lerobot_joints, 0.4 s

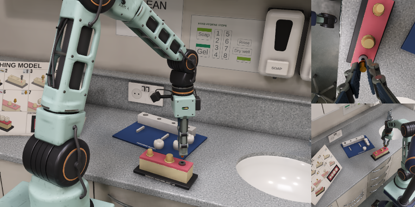R joints 12 13 -16 116 1 49 39, 400 -197 124, 2 -6 -100, 92 39 0, 14. Torso joints 355. Base. Camera -515 -394 639, 88 28 -37, 32 -95 4
{"j1.pos": 11.7, "j2.pos": 12.7, "j3.pos": -16.3, "j4.pos": 116.2, "j5.pos": 1.3, "j6.pos": 48.8, "j7.pos": 38.6, "grip.pos": 10, "t1.pos": 354.5, "forward.pos": 0.0, "left.pos": 0.0, "turn_left.pos": 0.0}

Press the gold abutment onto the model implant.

{"j1.pos": 11.7, "j2.pos": 13.2, "j3.pos": -16.2, "j4.pos": 116.6, "j5.pos": 1.3, "j6.pos": 47.8, "j7.pos": 38.5, "grip.pos": 0, "t1.pos": 354.6, "forward.pos": -0.1, "left.pos": -0.1, "turn_left.pos": 0.0}
